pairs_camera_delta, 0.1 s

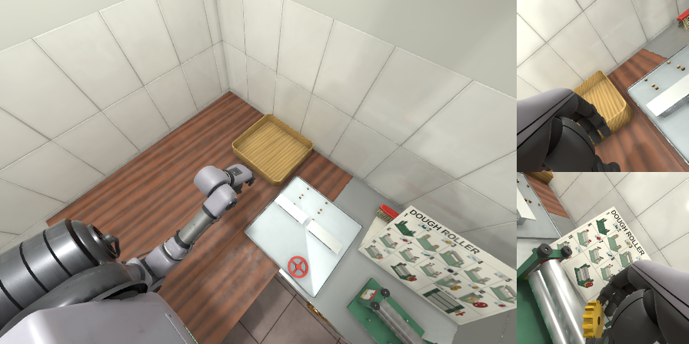R 469 535 561, 29 37 88, 38 -89 25, 37, tips 14 20 124, 23 74 126, 5 69 125, -12 43 56, -28 40 51. L -55 58 780, 0 46 89, -68 65 -33, 33, tips 15 -23 124, 23 -71 126, 5 -71 126, -11 -40 66, -27 -37 59. Base. Head 43 63. Camera 939, 0 -45 -89

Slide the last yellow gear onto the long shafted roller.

R: position x=+49 y=+33 z=-6 rotation rx=+0.8 ry=-0.2 rz=+14.5 grip=-15 thumb thumb_x=+1 thumb_y=+5 thumb_z=-1 index index_x=+0 index_y=-6 index_z=-1 middle middle_x=+0 middle_y=-2 middle_z=+0 ring ring_x=+0 ring_y=+0 ring_z=+0 little little_x=+0 little_y=+0 little_z=+0 | L: position x=+0 y=+0 z=+0 rotation rx=+0.1 ry=-0.1 rz=+0.0 grip=+1 thumb thumb_x=+0 thumb_y=+0 thumb_z=+0 index index_x=+0 index_y=-1 index_z=+0 middle middle_x=+0 middle_y=+0 middle_z=-1 ring ring_x=+0 ring_y=-1 ring_z=-1 little little_x=+0 little_y=+0 little_z=+0 | base forward=+0 left=+0 turn_left=+0.0
